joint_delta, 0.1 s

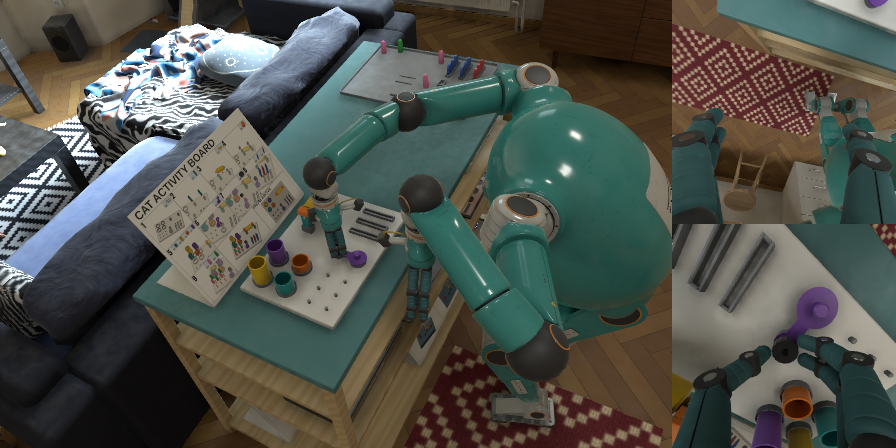R joints 131 4 -71 46 92 -96 -49, 504 194 857, -1 -1 -100, -49 87 0, 29, tips 0 -23 145, 12 22 146, -12 23 146. L joints 135 132 -61 136 -48 114 -47, 241 378 1007, 0 0 -100, 0 -100 0, 126, tips 0 75 145, 12 -74 147, -12 -74 147. Torso joints 331. Base. Camera 75 1052 1923, 30 -62 -72, -94 -29 -14

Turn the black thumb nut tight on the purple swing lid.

R506497490492507504213501t500500500i500499500m500500500 L500500500500500500500500 B500500500
